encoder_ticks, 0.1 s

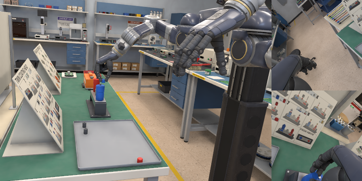R joints 67 101 -98 117 58 -67 80, 470 -281 1051, 0 0 -100, 94 -34 0, 10, tips 15 34 124, 24 58 126, 6 59 125, -10 43 56, -22 42 51. L joints 94 88 -46 112 94 -96 18, 361 380 1227, 0 0 -100, -100 0 0, 96, tips 15 12 123, 21 -106 124, 4 -106 125, -13 -107 122, -28 -104 102. Torso joints 645. Base. Camera 664 867 1314, -29 -92 -26, -96 28 8
2811,3192,931,3377,2714,1280,2955,10,15,34,124,24,58,126,6,59,125,-10,43,56,-22,42,51,3120,3054,1527,3326,3118,952,2253,96,15,12,123,21,-106,124,4,-106,125,-13,-107,122,-28,-104,102,645,0,0,2048

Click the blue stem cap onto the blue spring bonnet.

2857,3191,927,3345,2728,1327,2888,0,17,51,118,22,48,123,6,52,122,-11,42,56,-21,42,51,3119,3054,1526,3325,3117,952,2253,96,15,12,123,21,-106,124,4,-106,125,-13,-107,122,-28,-104,102,644,0,0,2048
